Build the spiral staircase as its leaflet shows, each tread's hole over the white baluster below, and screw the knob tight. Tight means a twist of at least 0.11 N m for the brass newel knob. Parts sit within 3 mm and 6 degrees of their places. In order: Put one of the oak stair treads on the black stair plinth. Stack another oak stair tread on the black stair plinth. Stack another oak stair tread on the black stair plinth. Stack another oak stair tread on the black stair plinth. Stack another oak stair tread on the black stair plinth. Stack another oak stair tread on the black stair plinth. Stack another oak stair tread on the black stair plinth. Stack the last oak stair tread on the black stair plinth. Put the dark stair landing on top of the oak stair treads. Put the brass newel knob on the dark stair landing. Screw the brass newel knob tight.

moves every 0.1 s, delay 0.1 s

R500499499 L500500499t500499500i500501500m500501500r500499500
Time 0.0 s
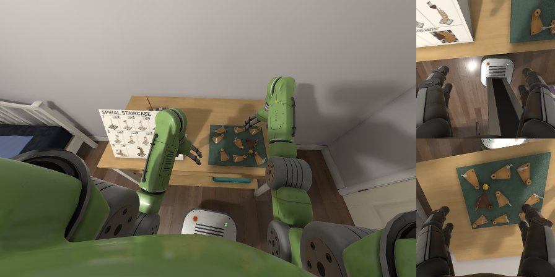C558 R565648359500600500401500517126t518426647i518574647m482574647r482426647e555602284 L471648320500600500599500483126t518574647i518426647m482426647r482574647e451613251

L500499499t500494500i500506500m500506500r500494500
L500498499t500488500i500512500m500512500r500488500
Lt500488500i500512500m500512500r500488500
Lt500491500i500511500m500511500r500489500
Lt500494500i500511500m500511500r500489500
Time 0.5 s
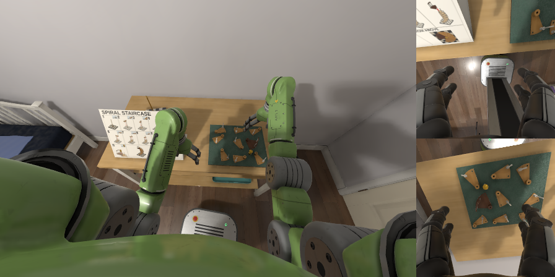C558 R565648359500600500401500517126t518426647i518574647m482574647r482426647e555601284 L471648320500600500599500483107t518562647i518438647m482438647r482562647e451613251

Lt500495500i500511500m500511500r500489500
L500499499t500495500i500511500m500511500r500489500
Lt500494500i500511500m500511500r500489500
Lt500493500i500511500m500511500r500489500
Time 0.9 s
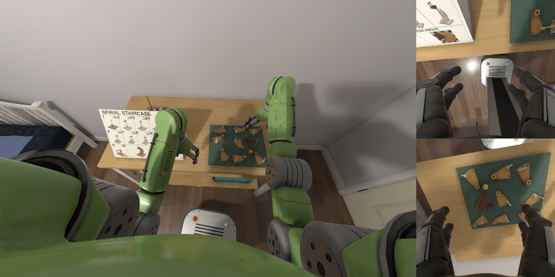C558 R565648359500600500401500517126t518426647i518574647m482574647r482426647e555601284 L471648320500600500599500483088t518555647i518451647m482451647r482549647e451612251

Lt500492500i500511500m500511500r500489500 B500501498
Lt500491500i500512500m500512500r500488500 B501502491
Lt500491500i500512500m500512500r500488500 B502505481
Lt500491500i500512500m500512500r500488500 B502507472
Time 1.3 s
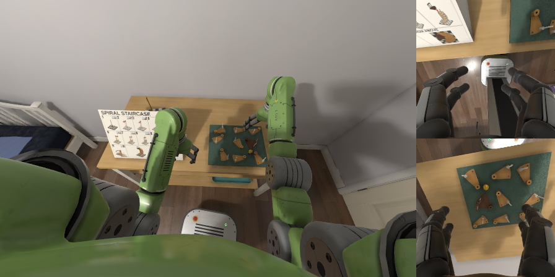C558 R565648359500600500401500517126t518426647i518574647m482574647r482426647e556601284 L471648320500600500599500483065t518545647i518464647m482464647r482536647e451612252

Lt500490500i500512500m500512500r500488500 B503510464
Lt500488500i500506500m500506500r500494500 B504512456
Lt500488500i500506500m500506500r500494500 B505514447
Lt500487500 B505515440
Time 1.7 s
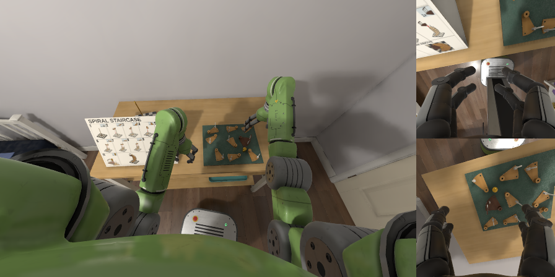C558 R565648359500600500401500517126t518426647i518574647m482574647r482426647e555601284 L471648320500600500599500483043t518534647i518475647m482475647r482525647e451612251

Lt500496499i500509498m500509498r500491498 B506516434
Lt500488495i500521492m500521492r500479492 B506518429
Lt500497499i500502499m500502499r500498499 B507519425
Lt500498501i500494502m500494502r500506502 B507520421
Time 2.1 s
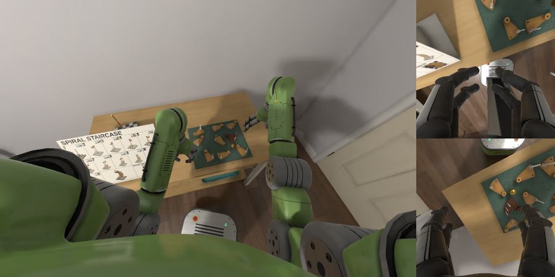C558 R565648359500600500401500517126t518426647i518574647m482574647r482426647e555602284 L471648320500600500599500483023t518523646i518484645m482484645r482516645e451612251

B508521419
B508521418
B508521418
B507521419
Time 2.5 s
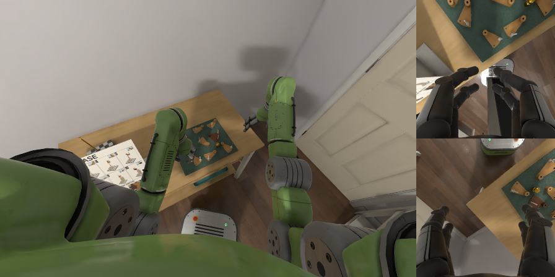C558 R565648359500600500401500517126t518426647i518574647m482574647r482426647e556602283 L471648320500600500599500483026t518521647i518479647m482479647r482521647e451612253

B507520420
B507519423
B507518428
B506517433
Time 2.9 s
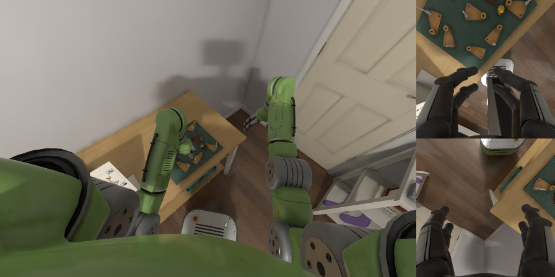C558 R565648359500600500401500517126t518426647i518574647m482574647r482426647e556602284 L471648320500600500599500483027t518521647i518478647m482478647r482521647e451612251

B506516439
B505514446
B504512453
B503510461
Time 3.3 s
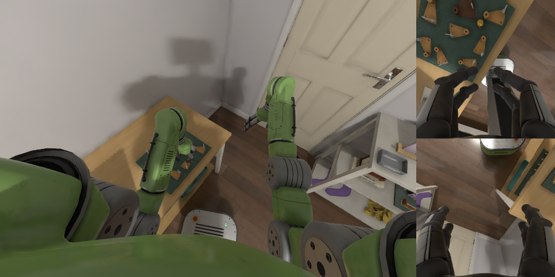C558 R565648359500600500401500517126t518426647i518574647m482574647r482426647e556601284 L471648320500600500599500483027t518521647i518478647m482478647r482521647e451612251

L500499498 B502508470
B502505480
B501503489
hold
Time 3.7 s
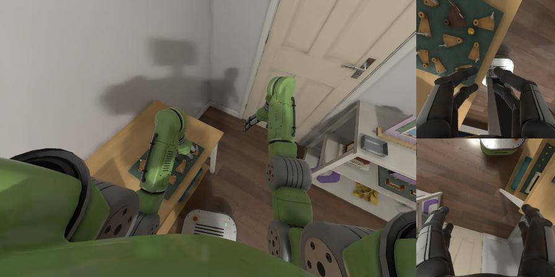C558 R565648359500600500401500517126t518426647i518574647m482574647r482426647e556602284 L471648320500600500599500483027t518521647i518478647m482478647r482521647e451612251

hold
hold
L502500508503492500500
L503502519505483500500
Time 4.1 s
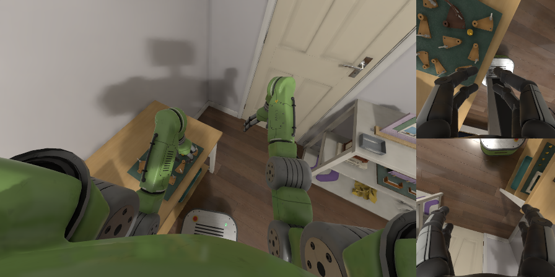C558 R565648359500600500401500517126t518426647i518574647m482574647r482426647e555601284 L471648320500600500599500483027t518521647i518478647m482478647r482521647e451612250

L505503527507476499500
L506503532508472498500e506516521
L506502535509470497500
L505502535509470496500e506509520
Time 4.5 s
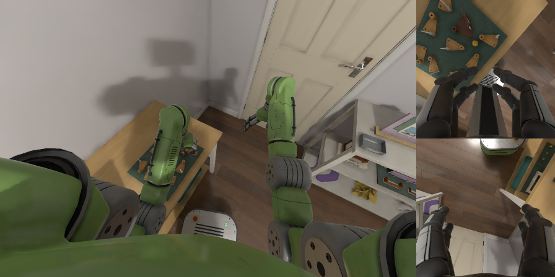C558 R565648359500600500401500517126t518426647i518574647m482574647r482426647e555601284 L473649333500599510598498521027t518521647i518478647m482478647r482522647e454620261

L503502535508470495500
L501504535507469495500
L497504535506468495500
L494504534505468496500
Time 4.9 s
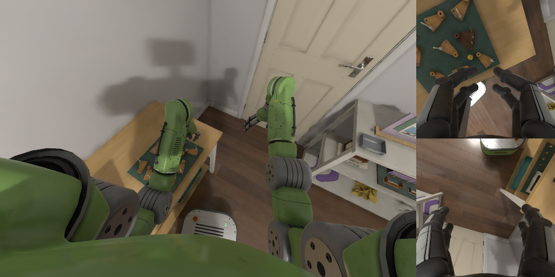C558 R565648359500600500401500517126t518426647i518574647m482574647r482426647e555601284 L474651349499598520578488562027t518521647i518478647m482478647r482522647e457624272

L490505533504469496500
L488505532503469496500
L485505531502468496500
L483505530502468496500
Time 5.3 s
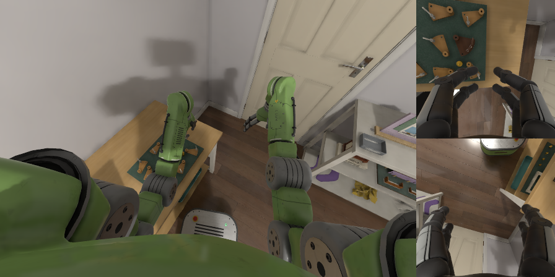C558 R565648359500600500401500517126t518426647i518574647m482574647r482426647e555601284 L470653364495597522540482590027t518521647i518478647m482478647r482522647e458626283

L480506530501468496500
L477507529499469497500
L473508526498469498500
L470508524497468498500
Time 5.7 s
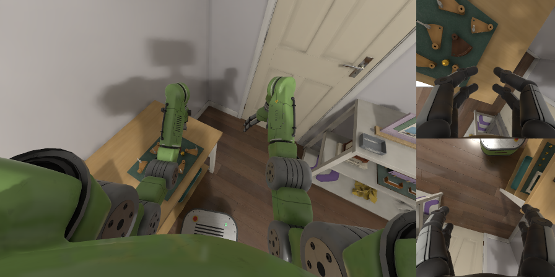C558 R565648359500600500401500517126t518426647i518574647m482574647r482426647e555601284 L463656375491598518500481598027t518521647i518478647m482478647r482522647e458625293

L468508523496469499500
L467508522496470500500
L469509519496473501500
L473508516497476501500
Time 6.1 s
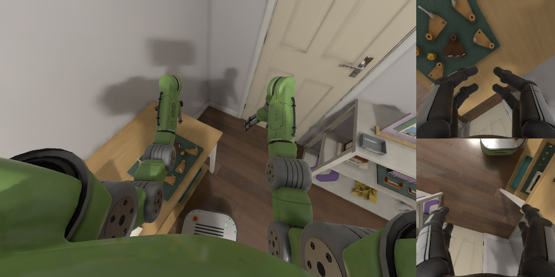C558 R565648358500600500401500517126t518426647i518574647m482574647r482426647e555601283 L448660387486599505451489586027t518521647i518478647m482478647r482522647e453617310

L480507512498481501500
L485507508499487501500
L492504503500493501500
hold
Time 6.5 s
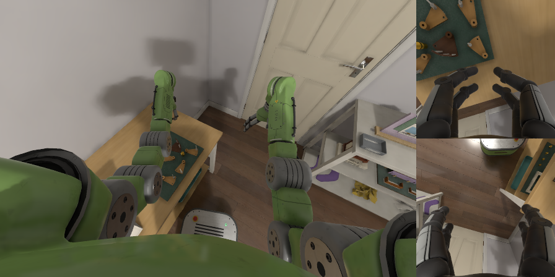C558 R565648358500600500401500517126t518426647i518574647m482574647r482426647e556601283 L440663392484599498432491573027t518521647i518478647m482478647r482522647e451614316

hold
hold
hold
hold
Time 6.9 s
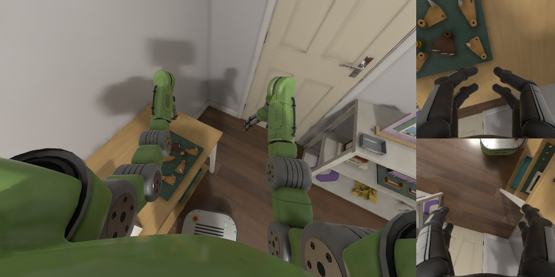C558 R565648358500600500401500517126t518426647i518574647m482574647r482426647e555601283 L439664392484599498431490571027t518521647i518478647m482478647r482522647e451614317

L501499498
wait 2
L500499498
hold
L499500498
L498508498
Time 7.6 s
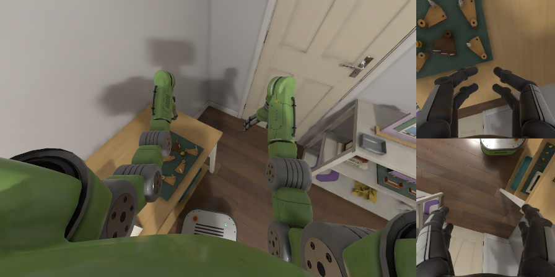C558 R565648358500600500401500517126t518426647i518574647m482574647r482426647e555601283 L440664392484599498431490571027t518521647i518478647m482478647r482522647e451614316

L496517497
L494524496500499500500
L492528496
L493532496
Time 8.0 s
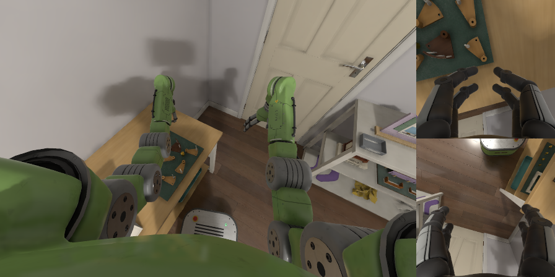C558 R565648358500600500401500517126t518426647i518574647m482574647r482426647e555601283 L437672391484599497430491571027t518521647i518478647m482478647r482522647e450617315

L494533496
L496531497501499500500
L499527498
L500522498
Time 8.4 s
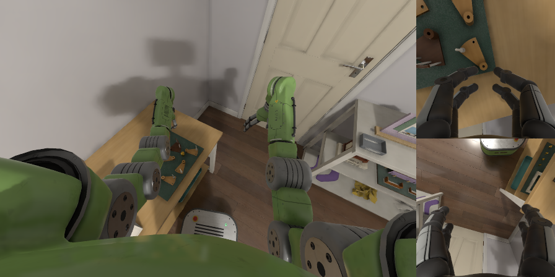C558 R565648358500600500401500517126t518426647i518574647m482574647r482426647e556601283 L435685390484599497430491571027t518521647i518478647m482478647r482522647e449619314

L500517499i500501500m500501500r500499500
L500513499t500496499i500506498m500506498r500494498
L501508499t500498500i500502500m500502500r500498500
Lt500496499i500506498m500506498r500494498
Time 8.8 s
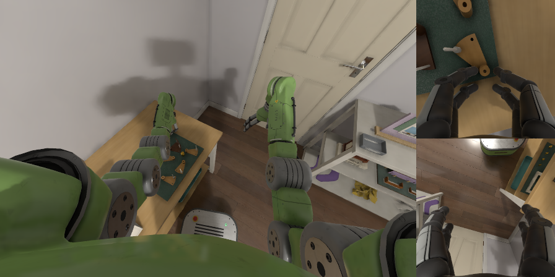C558 R565648358500600500401500517126t518426647i518574647m482574647r482426647e555601283 L435694390484599497429490570022t518520646i518481646m482481646r482519646e449620315

L500500498t500501501i500499501m500499501r500501501
Lt500501500i500498501
Lt500498500i500500501m500500501r500500501
Lt500495500i500503501m500504500r500496500
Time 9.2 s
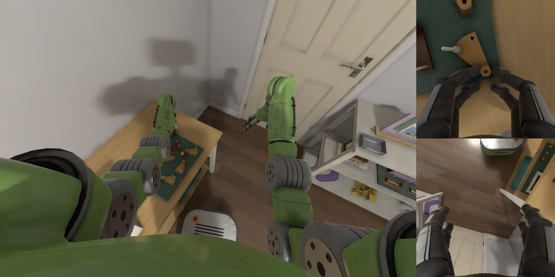C558 R565648359500600500401500517126t518426647i518574647m482574647r482426647e555601283 L435694390484599498429490570020t518519646i518483646m482481647r482518647e449620315

Lm500505500r500495500
Lt500496500i500504501m500505500r500495500
Lt500501500i500505500m500505500r500495500
Li500501500m500505500r500495500
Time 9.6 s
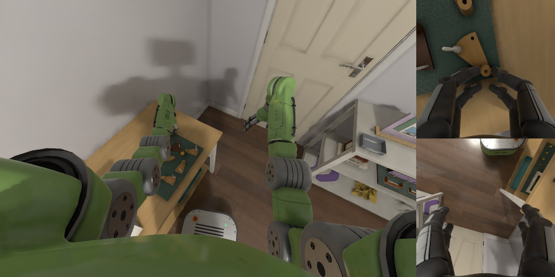C558 R565648359500600500401500517126t518426647i518574647m482574647r482426647e555601284 L435694390484599498429490570015t518515647i518484647m482486647r482514647e449620315

Lm500505500r500495500
Li500499500m500505500r500495500
Lt500499500m500505500r500495500
Lt500496499i500504499m500504498r500496498
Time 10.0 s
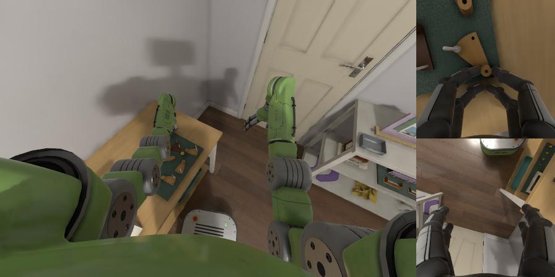C558 R565648359500600500401500517126t518426647i518574647m482574647r482426647e555601283 L435694390484599498429490570016t518517647i518485646m482492647r482508647e449620315

Lt500489496i500515495m500513493r500487493
Lt500482492i500525489m500522487r500478487
Lt500481491i500527486m500524485r500476485
Lt500481491i500527487m500524486r500476486
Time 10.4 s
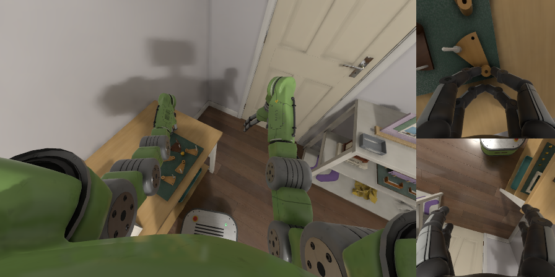C558 R565648359500600500401500517126t518426647i518574647m482574647r482426647e555601283 L435694390484599498429490570012t518514646i518487646m482495645r482505645e449620315

hold
hold
L500486499
L500473499
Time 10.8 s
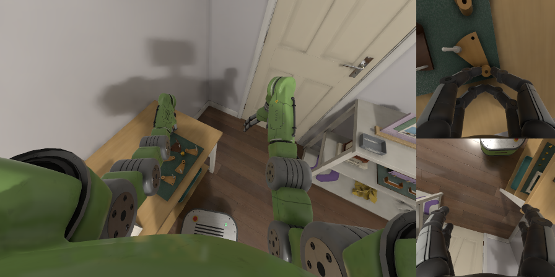C558 R565648358500600500401500517126t518426647i518574647m482574647r482426647e555601283 L435692390484599497429490570011t518514646i518487646m482495645r482505645e449620315

L500465499
L500464498
L501468499
L501476499
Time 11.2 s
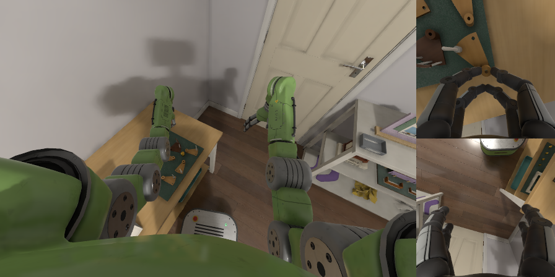C558 R565648358500600500401500517126t518426647i518574647m482574647r482426647e556601283 L435678390484599498429490570011t518514646i518487646m482495645r482505645e449619314

L501487499
L500495499
hold
hold
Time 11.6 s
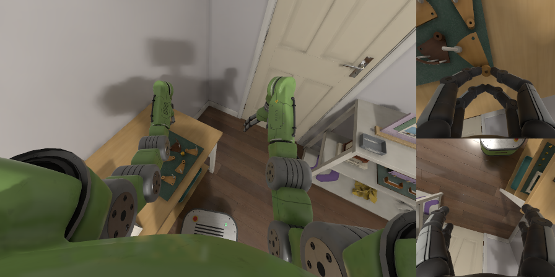C558 R565648358500600500401500517126t518426647i518574647m482574647r482426647e556601283 L435675390484599498430490570011t518514646i518487646m482495645r482505645e449618314

hold
L500498499
R500494499e500495502 L500494499e500491503
R500486499e500487502 L500486499e500484503
R500478499e500479502 L500478499e501478502
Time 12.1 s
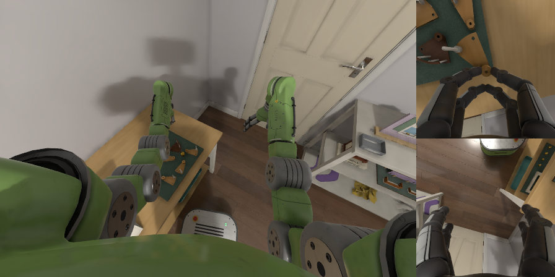C558 R565648358500600500401500517126t518426647i518574647m482574647r482426647e555602283 L435675390484599498430490570011t518514646i518487646m482495645r482505645e449618314

R501475498e501476502 L501474498e501476502
R501473498e501474502 L501472498e501474502
R501474498e500476502 L500474498e500475502
R500479498e500479502 L500479498e500477503
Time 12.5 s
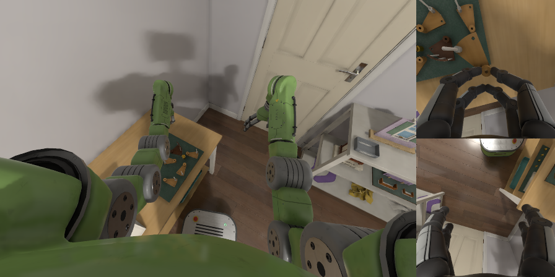C558 R565647358500600500401500517126t518426647i518574647m482574647r482426647e556602283 L435674390484599498430490570011t518514646i518487646m482495645r482505645e449619314

R500488499e500485502 L500487499e500481503
R500496499 Le500490503
hold
hold
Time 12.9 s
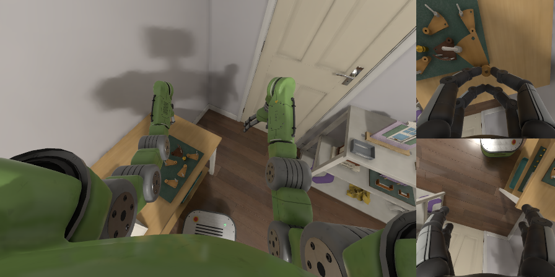C558 R565648358500600500401500517126t518426647i518574647m482574647r482426647e556602283 L435676390484599497429490570011t518514646i518487646m482495645r482505645e449618314

hold
hold
L492495488500498500500
L483492477500495500500
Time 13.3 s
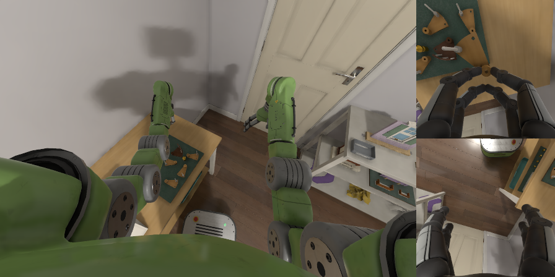C558 R565648358500600500401500517126t518426647i518574647m482574647r482426647e555601283 L435675390484599498429490570011t518514646i518487646m482495645r482505645e449618314

L475491468500493500500
L470490463500492499500
L468490460500491499500
L468490460500491500500
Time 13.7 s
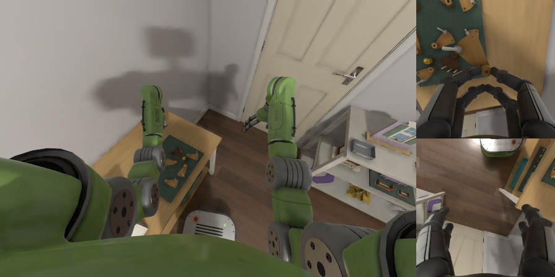C558 R565648358500600500401500517126t518426647i518574647m482574647r482426647e556601283 L424671376486599497422490562011t518514646i518487646m482495645r482505645e445623304

L467491460499491500500
L467492459499490499500
L467494459499490499500
L467494459499490500500
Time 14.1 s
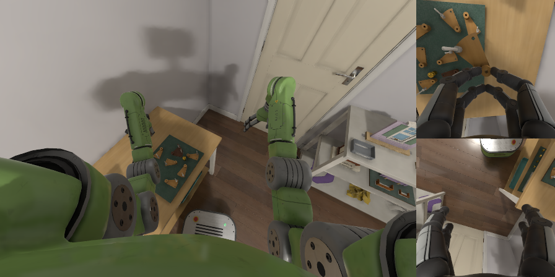C558 R565648359500600500401500517126t518426647i518574647m482574647r482426647e556601283 L408668357487599496413491549011t518514646i518487646m482495645r482505645e440627290

L466494459499490500500
L466494458499491500500
L467494458499491500500
L467494459500490500500
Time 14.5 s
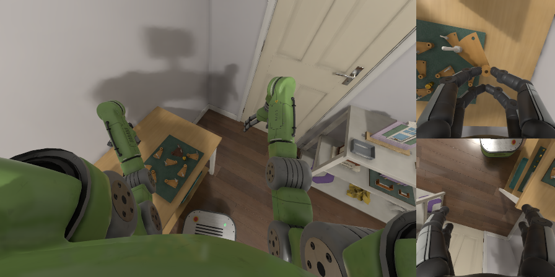C558 R565648359500600500401500517126t518426647i518574647m482574647r482426647e556601284 L396666343489599494408492539011t518514646i518487646m482495645r482505645e438628283

L467494459500490500500
L467494458499491500500
L467494458499491500500
L467494459499490500500
